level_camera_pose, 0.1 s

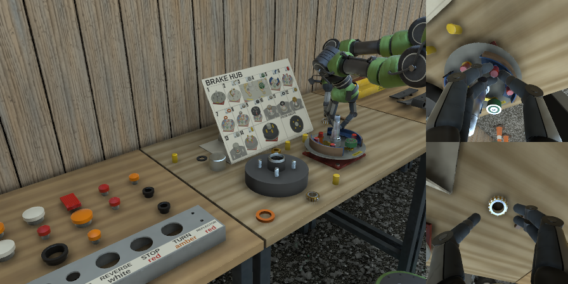R 441 559 1451, 0 100 0, 39 0 92, 57, tips 0 -38 145, 12 36 147, -12 36 146. L 419 527 1221, -3 100 2, 100 3 4, 3, tips 0 10 145, 12 -15 147, -12 -6 146. Base. Camera 618, -2 43 90, 100 5 0
R610640613500600500539500592057t500500500i500500500m500500500 L605632555497600502600503504003t500500500i500500500m500500500 B500500500

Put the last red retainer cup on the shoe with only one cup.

R610640613500600500539500592058i500501499 L605632556497600500600503504000t500492497i500512496
